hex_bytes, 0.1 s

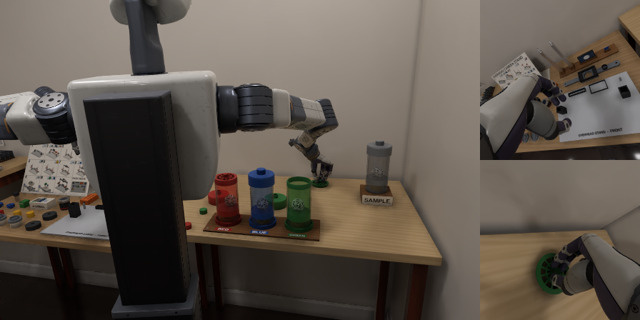R 329 543 1379, 0 100 0, 85 0 52, 8, tips 15 33 124, 24 55 125, 6 57 125, -10 40 63, -21 39 57. L -599 298 1166, 0 100 1, 1 1 -100, 32, tips 15 -24 124, 24 -70 125, 6 -70 125, -10 -40 66, -22 -39 60. Base. Camera 1391, -1 30 95, 100 5 0

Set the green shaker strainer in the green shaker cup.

7E07D575C8017F97CCFFF8008008007F57E97FC8017F37F38017FF7F3800800800800800800800800800AC4800800800800800800800800800800800800800800800800800800
